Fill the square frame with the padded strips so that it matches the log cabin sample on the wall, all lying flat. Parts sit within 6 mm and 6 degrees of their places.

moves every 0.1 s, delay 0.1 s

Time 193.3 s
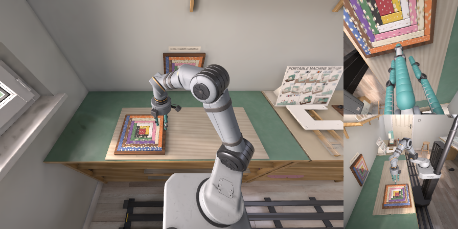C551 R489651358500600500450500586057e530553322 E500550

R551492496
R543499497
R529501497
R516500498
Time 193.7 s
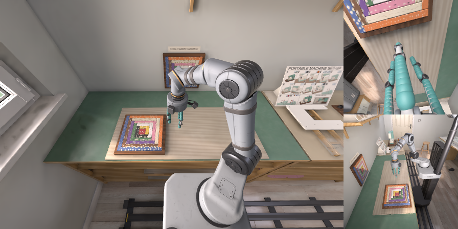C551 R507645357499600500450499587060e545547316 E500550

hold
hold
hold
hold
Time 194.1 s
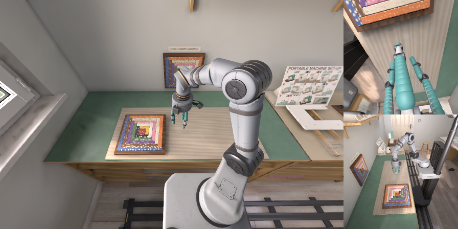C551 R513645356500600500450500586060e547546315 E500550

hold
hold
hold
hold
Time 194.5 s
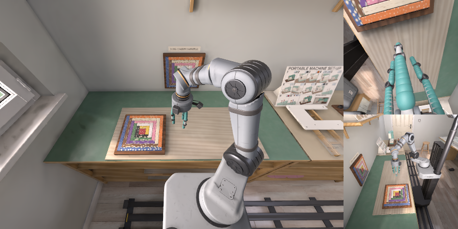C551 R513645356500600500450500587060e547547315 E500550

hold
hold
hold
hold
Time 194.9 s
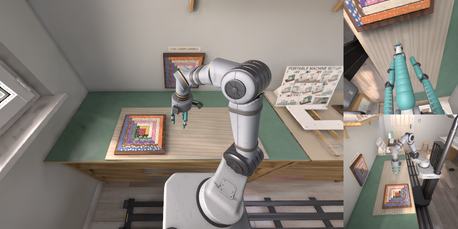C551 R513645356500600500450500587060e547547315 E500550

done
